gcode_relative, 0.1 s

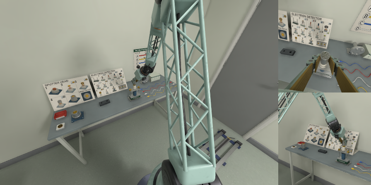R 867 -231 250, 68 7 -73, 10 -100 0, 38. Base. Camera 56 168 776, 69 -39 -61, -49 -87 0

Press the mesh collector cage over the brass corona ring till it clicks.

G91 G1 X0.0 Y0.0 Z-5.7 A0.0 B0.0 C0.0 S28.6
